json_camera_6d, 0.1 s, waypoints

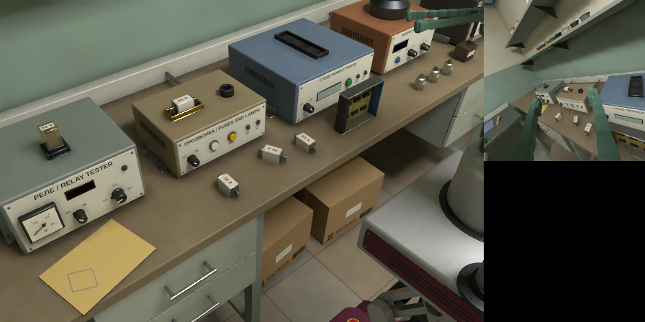R 375 -304 932, -98 4 21, 17 -49 86, 96. Camera 776, -1 -75 -66
{"arm": {"position": [0.375, -0.304, 0.932], "rotation": [-0.134, -0.873, -0.470, 0.168, -0.487, 0.857], "gripper": 0.096}}

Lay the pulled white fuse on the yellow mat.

{"arm": {"position": [0.374, -0.304, 0.931], "rotation": [-0.134, -0.873, -0.470, 0.168, -0.487, 0.857], "gripper": 0.096}}
